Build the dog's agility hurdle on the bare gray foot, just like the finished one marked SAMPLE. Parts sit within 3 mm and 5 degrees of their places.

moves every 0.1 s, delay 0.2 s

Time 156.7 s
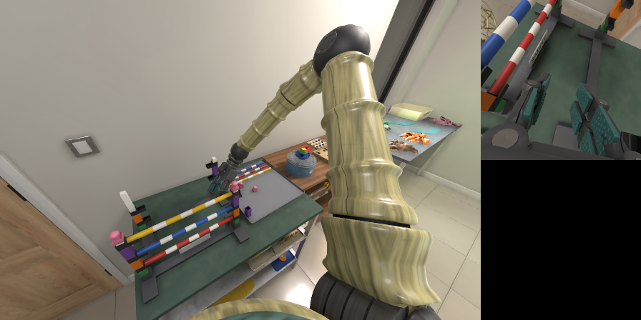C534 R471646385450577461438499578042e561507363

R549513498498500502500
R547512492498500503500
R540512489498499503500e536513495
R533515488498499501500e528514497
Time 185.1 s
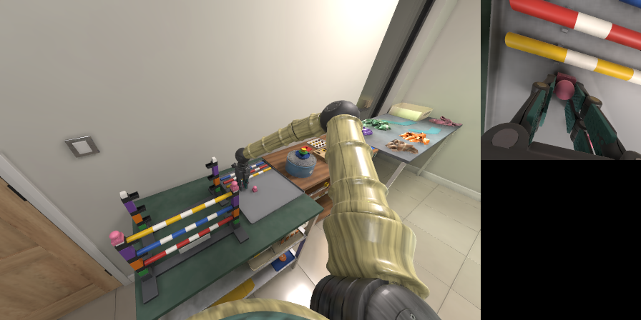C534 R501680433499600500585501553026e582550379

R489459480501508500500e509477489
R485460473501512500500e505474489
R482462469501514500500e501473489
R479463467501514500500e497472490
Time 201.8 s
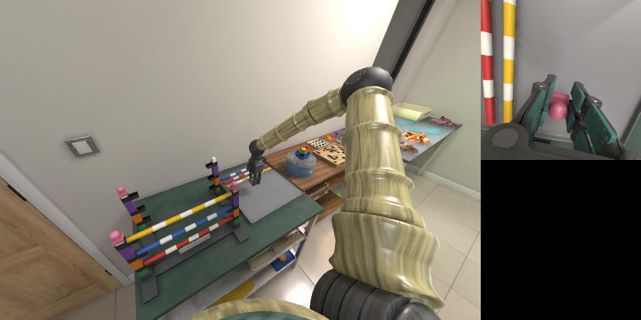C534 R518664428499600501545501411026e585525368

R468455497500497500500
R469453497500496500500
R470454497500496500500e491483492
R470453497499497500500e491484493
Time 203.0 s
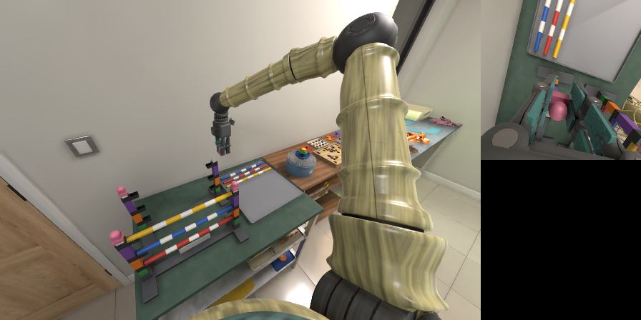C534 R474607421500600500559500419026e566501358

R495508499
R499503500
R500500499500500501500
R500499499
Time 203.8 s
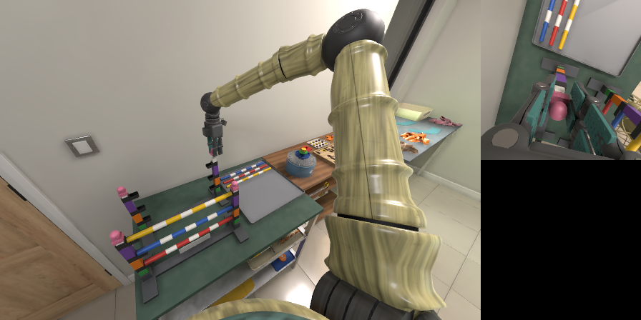C534 R467607418499600500560500420026e560500359

R499508499
R500507500
R500506500
R500505499
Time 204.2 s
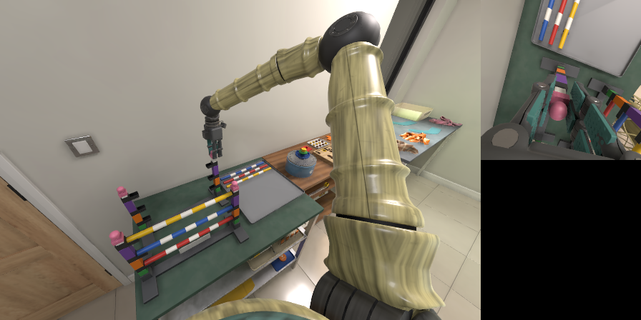C534 R466611418500600500560500420026e559501360

R500503499
hold
hold
R500504500
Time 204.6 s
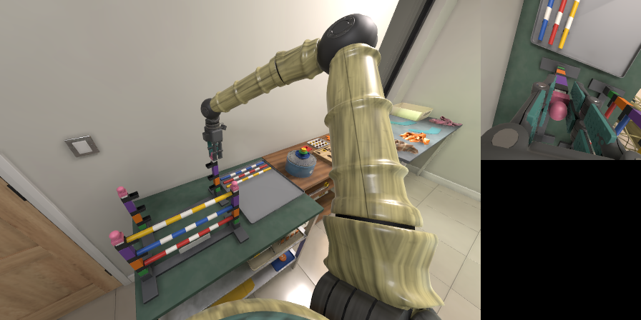C534 R466613418499600500560500420026e558502360

R500507500
R500510500
R500513500
R500513500e499506505
R501512500
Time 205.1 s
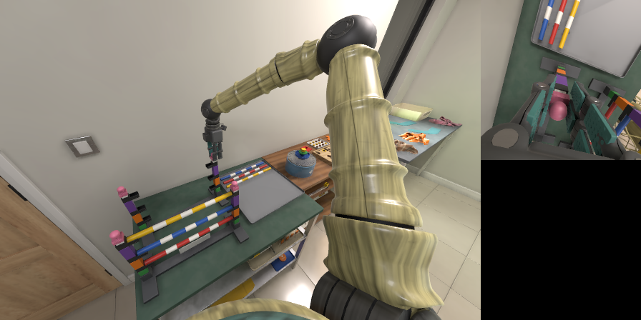C534 R466613418499600500560501420026e558502361

hold
hold
hold
R500505500
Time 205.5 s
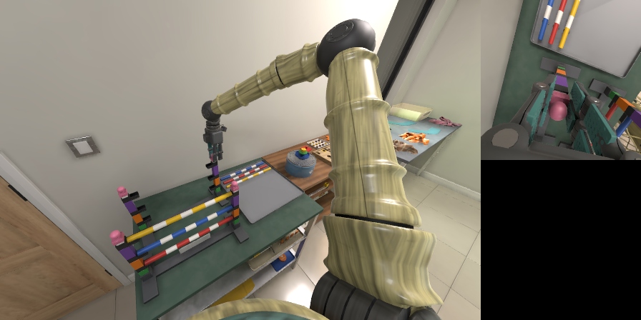C534 R466615419498600500560501420026e559504362

R500501500500500499513
R500500500
hold
R499498499
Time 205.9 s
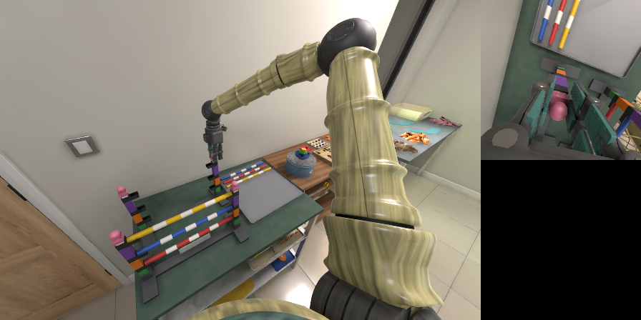C534 R467615418499600500560501420031e559503361

R499497499
R499490500
R500480500
R503469501
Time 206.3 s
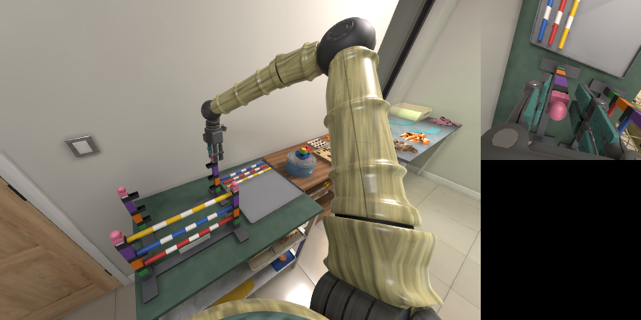C534 R466614418499600500560500420039e559503361

R507467505
R518487516
R528513526e517515508
R531530530e516522514
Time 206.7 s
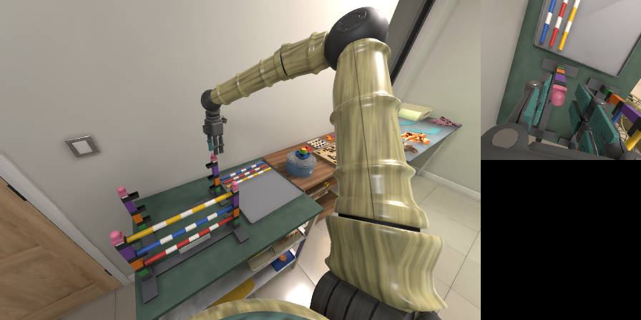C534 R468605419499600500560501420039e562499358

R528537528500501500489e511523515
R522539524
R517541522501501500500
R514543521
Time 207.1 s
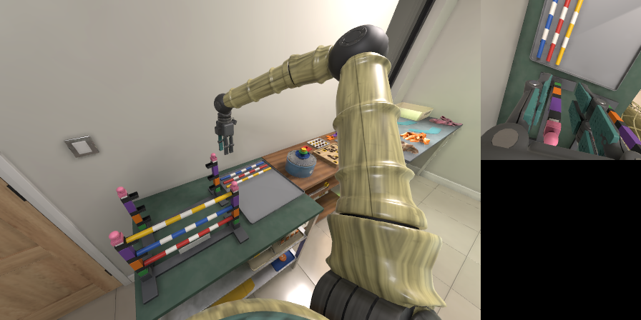C534 R480613431499600499560500420038e567507362

R514545522500501500500
R514545522500502500500e496527516
R514544523501502500500e496528516
R515543523e496529515
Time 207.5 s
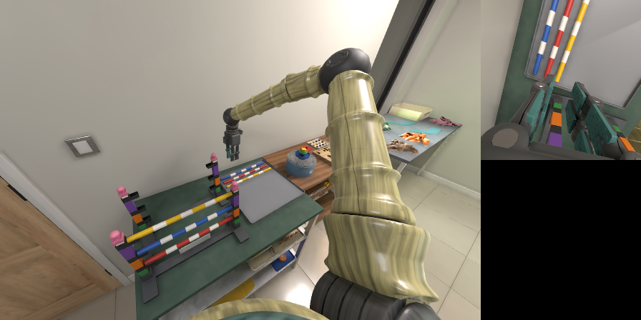C534 R487632441499600499559500419028e567518369

R515542523501502500500e495530515
R515543523e495531514
R514542523501501500500e494531513
R512539519501501500500e495529511
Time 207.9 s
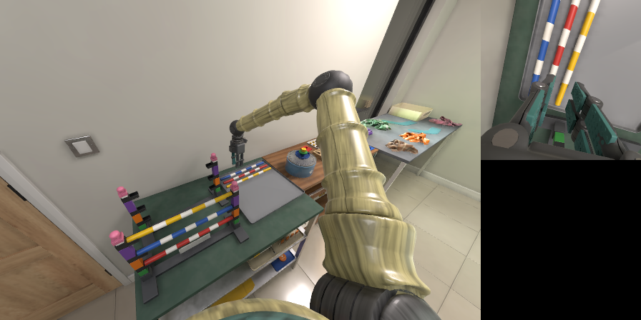C534 R494651452499600499556500417028e565531376

R509533514501501500500
R505525508501501500500
R502517503
R500509500
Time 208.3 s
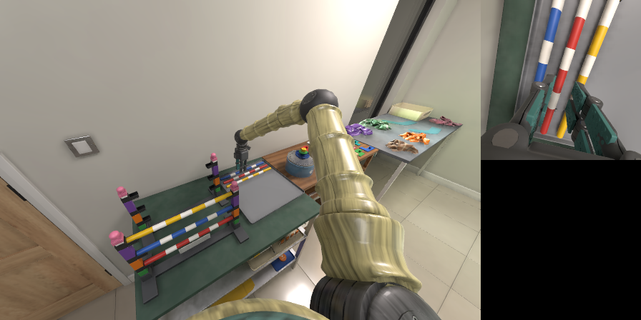C534 R500669460499600499555500416028e562544381

hold
R500499499
hold
R500500500
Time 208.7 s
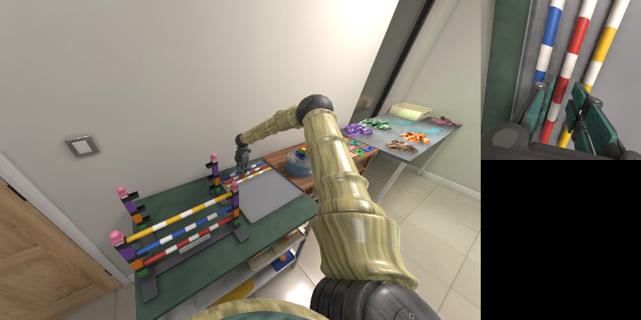C534 R500674461499600500555500416028e561547382

R499505499
R499510498
R499514498
R500516499
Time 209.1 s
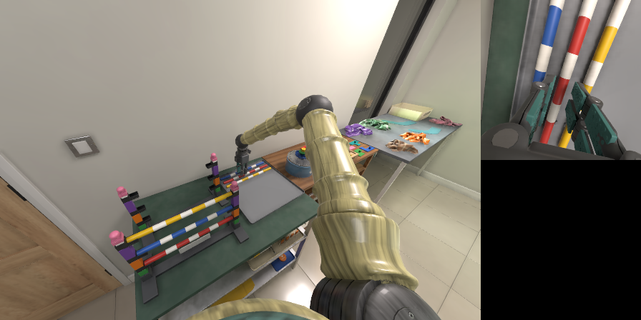C534 R500675461499600500555500416028e561547383

R500513500
R499508500
R499503499
hold
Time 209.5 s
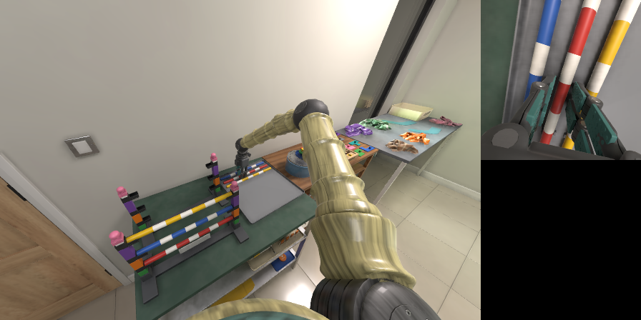C534 R500681461499600500554500416028e559551384

hold
R500499500500500500484
hold
hold
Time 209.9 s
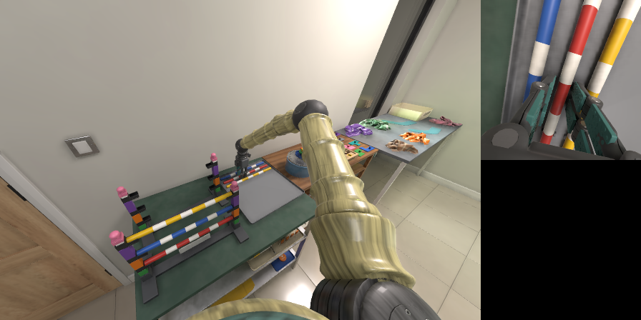C534 R500682461499600500555500416028e559552384

hold
hold
R499500499500500500493
hold
hold
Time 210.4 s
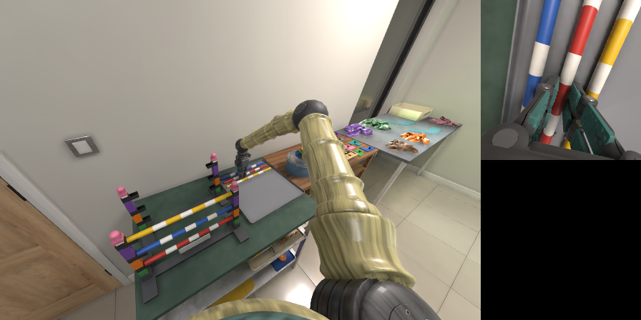C534 R500682461499600500554500416017e559552384

hold
R500490500
R499479499
R492470496e503483495
R482466491e498480495
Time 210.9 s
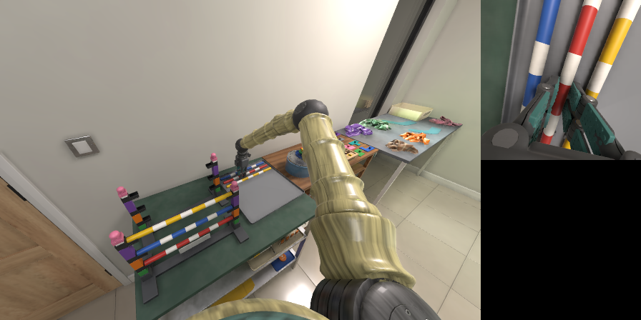C534 R500681461499600500554500416017e559551383

R469469486500499499500e489480496
R459476482500498499500
R453482480500498500500
R452484479499498501500
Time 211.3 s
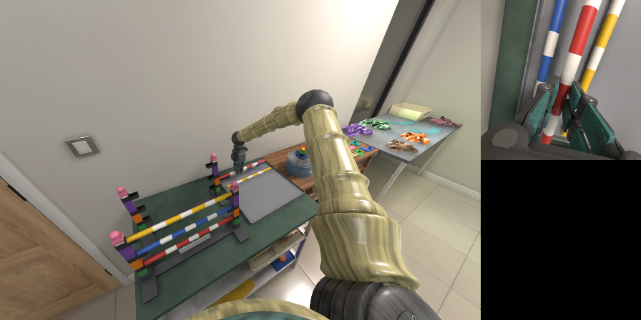C534 R493668457499600500555501416017e558542382

R454486478499498500500
R454486477500498500500
R453487476e475491496
R454488474500499500500e476493496
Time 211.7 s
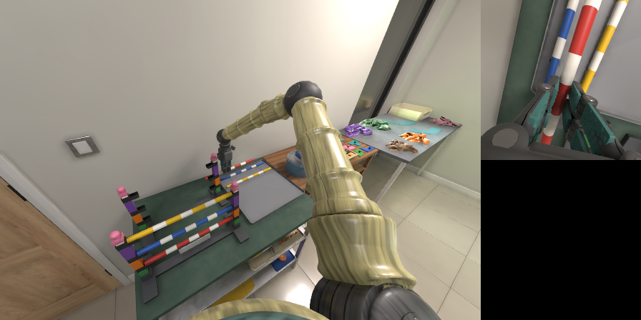C534 R472661448499600500558500418017e546536380

R456490472e473490494
R458491470500499501500
R459494466
R460497463500499500500
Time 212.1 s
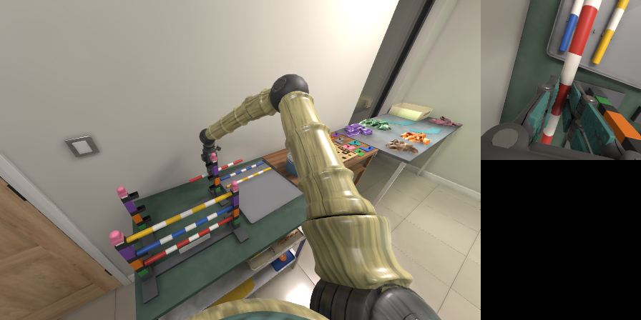C534 R452655437500600500559500419017e534531378

R462499462
R463500462e474492491
R464500460e474494491
R466501460
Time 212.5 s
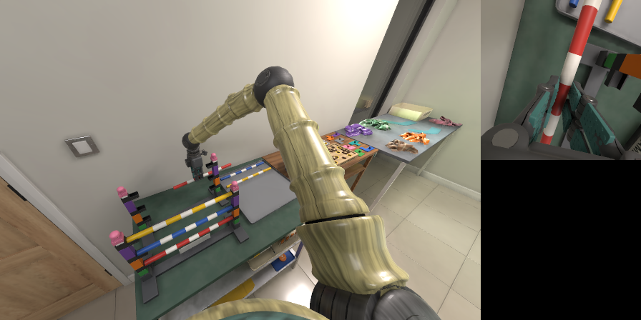C534 R437654423499600500560501420017e521526374

R465501459
R467501459
R474502461499499500500
R482504466
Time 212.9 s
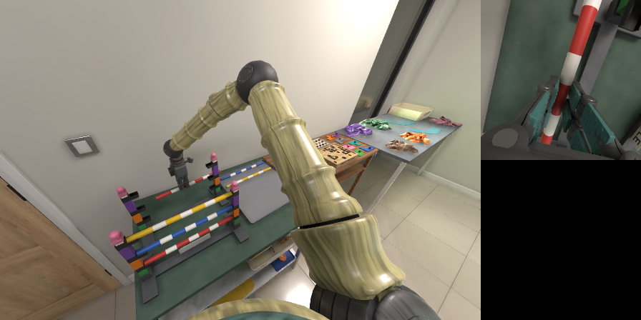C534 R419654403499600500560501420017e508523369

R491505474
R499505483e496497497
R502502491e501499500
Re501500500
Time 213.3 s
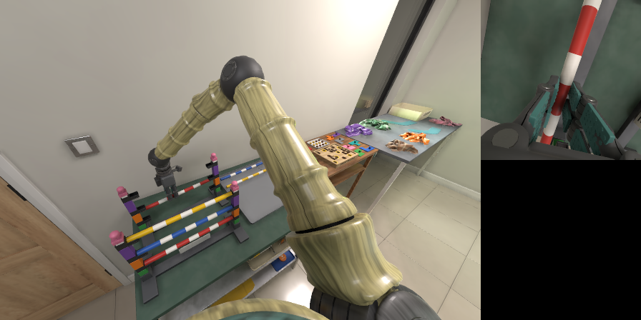C534 R411656388499600500561500420017e499520364

hold
R499500500
hold
hold
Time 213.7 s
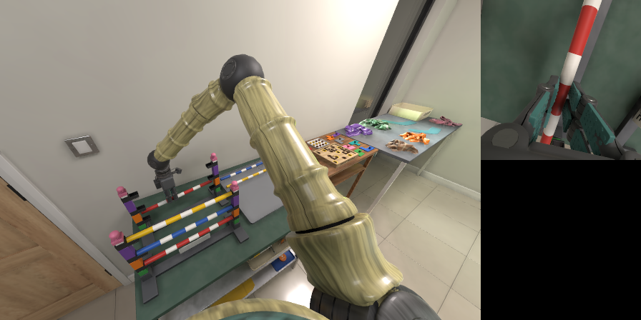C534 R411657386499600499561500420017e500520364

R501499498
R503499495
R504499494
R504500494
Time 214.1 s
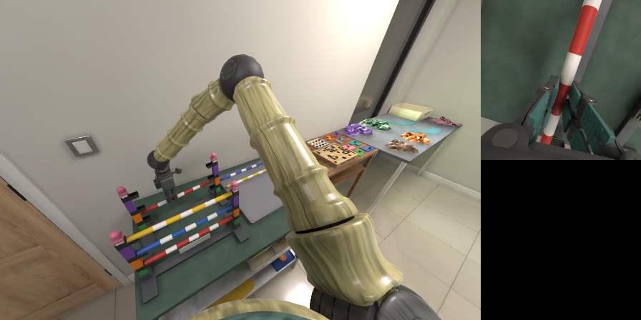C534 R411657386499600499561500420017e500519364

R504500494
R504500495
hold
R501499498
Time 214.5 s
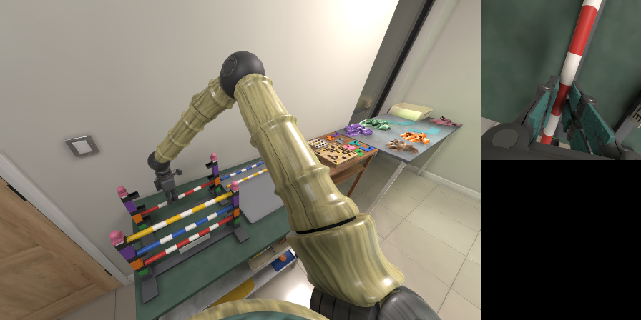C534 R413657383499600499561500420017e500518363

hold
hold
R502500496
R505500493
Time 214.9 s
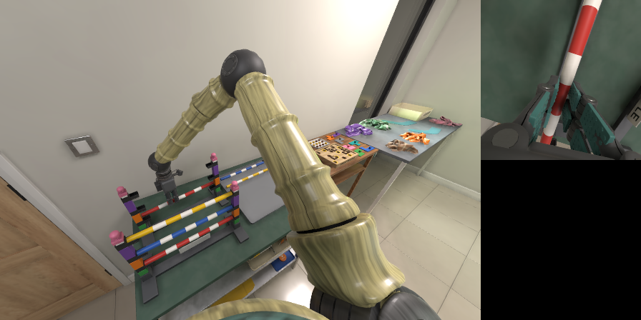C534 R414657382499600499561500420017e500517362

R505502493
R504504495
R502507497
R500508499
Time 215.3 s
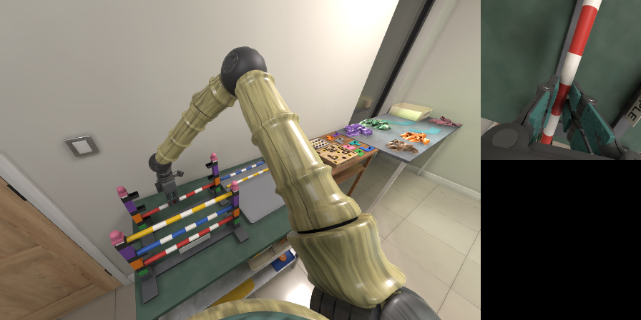C534 R415657380499600499561500420017e501516362

R499507500
R500504500e498503502
R500502500501500500500e500501501
hold
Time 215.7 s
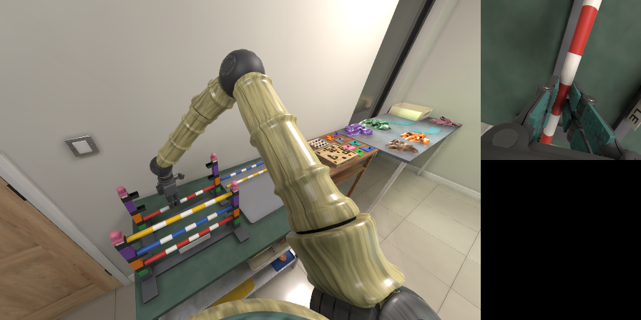C534 R416660380499600499561500420017e499517362

R500500499
hold
R500500500500500500510
hold
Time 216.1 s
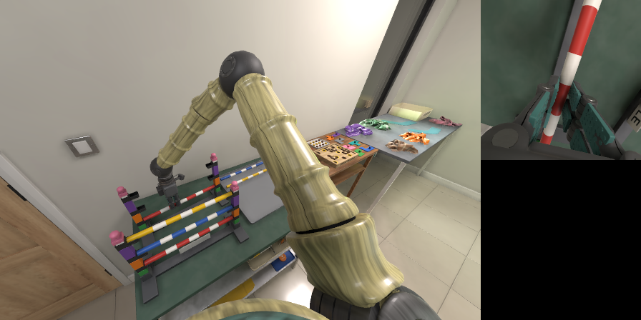C534 R416661380499600500561500420017e499518363

hold
hold
R500498499
R500489499
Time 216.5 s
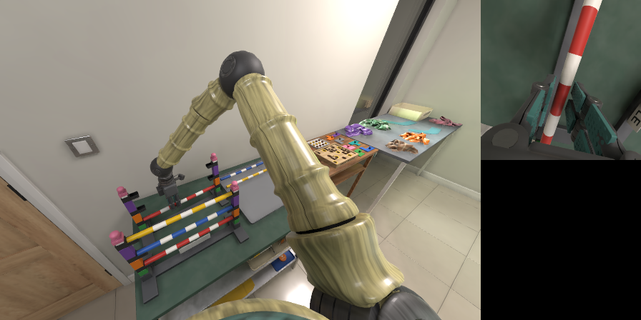C534 R416661380499600500561500420027e500518363

R501480502
R505474513500501500500
R510476525500501499497
R516485539500501500500
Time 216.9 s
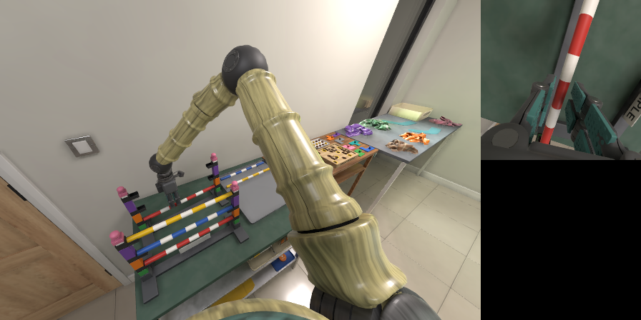C534 R416657380499600500561501420027e502515362

R520494547500501500500
R522500549500502500500e523516517
R522503549e521518517
R523505547500501499500e518518515
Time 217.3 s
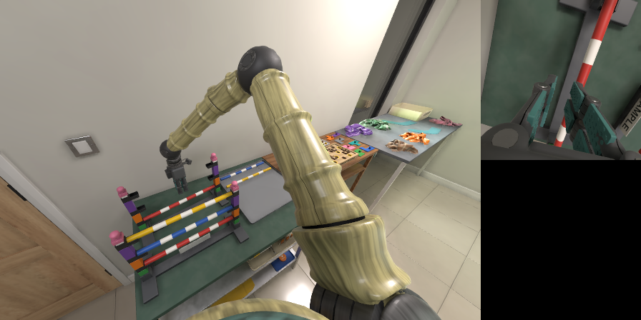C534 R423650399499600500559500419024e511515365

R524506547501502499500e517518513
R528509546501502500500e518518512
R530509543e519516511
R533510540501501500500e520516511
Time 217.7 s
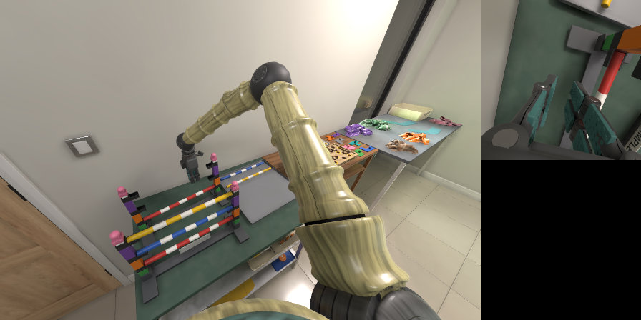C534 R433652417500600500557500418024e520524373

R536510538
R538511535500501500500
R540511533
R542511532
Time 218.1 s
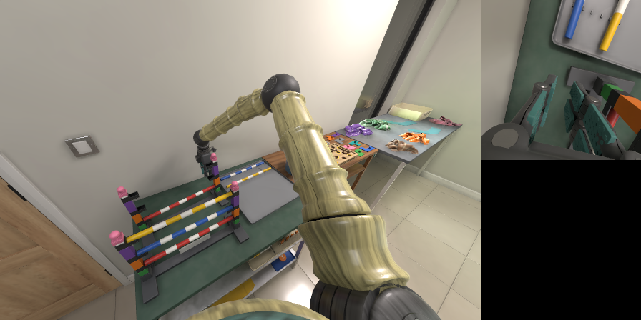C534 R449657438500600500556500417024e529531377

R542511530501501500500e526515507
R543510530
R543509529
R543510528
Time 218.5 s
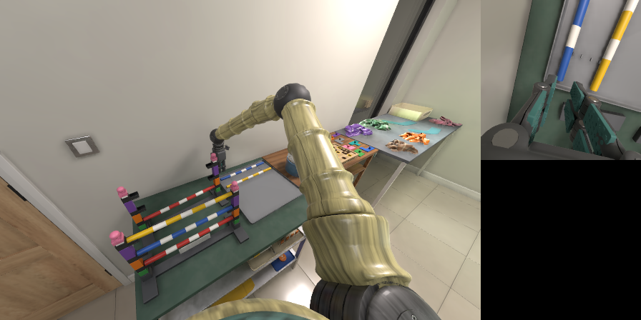C534 R468662452500600500555500416024e540539381

R542512528
R538514525
R532516521e514520504
R520515513
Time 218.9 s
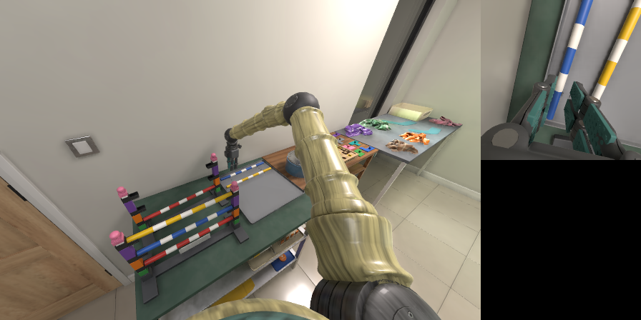C534 R484666463499600500555500416024e549545383

R510514506
R503507502
hold
hold
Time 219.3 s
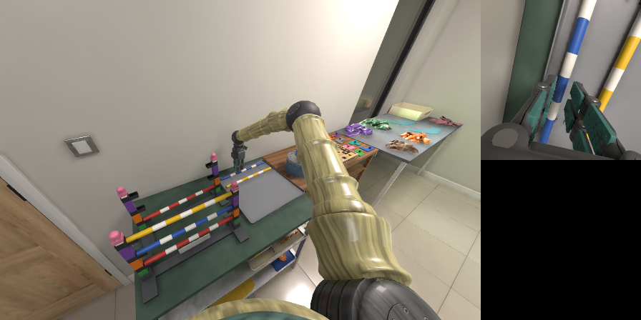C534 R495674470500600500555500416024e553552385

hold
R499505499
R498511498
R499515498
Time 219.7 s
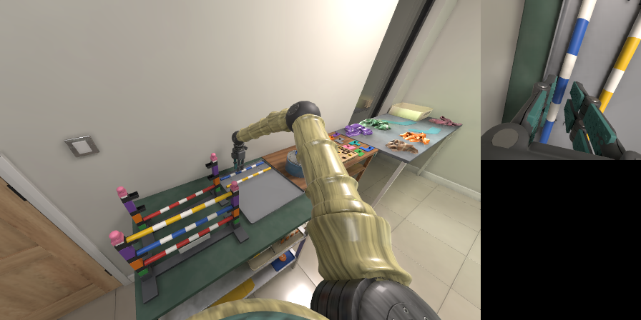C534 R495674470500600500555500416024e553553385

R499515499
R500512499
R500508499
R500504500
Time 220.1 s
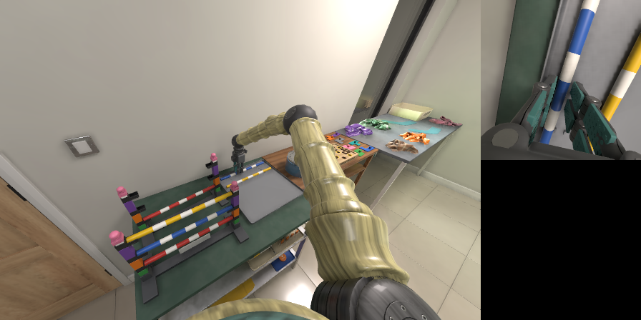C534 R494680469500600500555500416024e552556386

hold
hold
R499499499500500500488
hold
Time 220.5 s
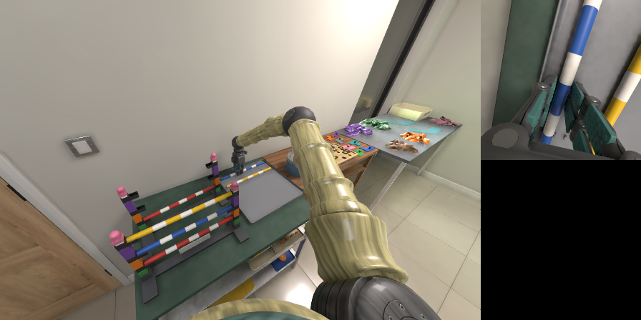C534 R495682470500600500555500416024e551558386

hold
hold
hold
R500499500500500500493
hold
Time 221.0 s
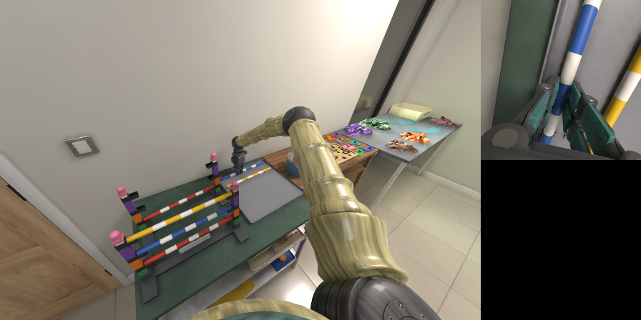C534 R494682470500600500554500416017e551558386

hold
R500490499
R498479498
R491470493
R482468486e500477495
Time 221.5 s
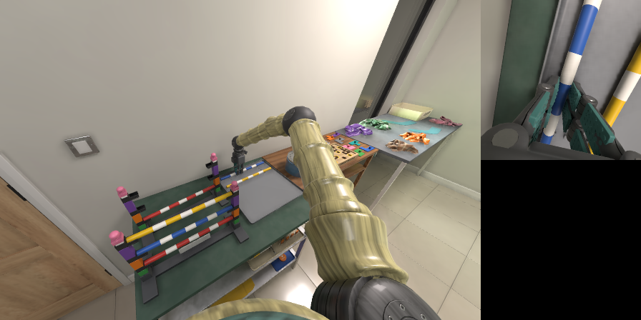C534 R495681469500600500554500416017e552557386

R470472479e493477495
R461478473500499500500e486478495
R457484470e481480495
R457485469499499500500e480481494
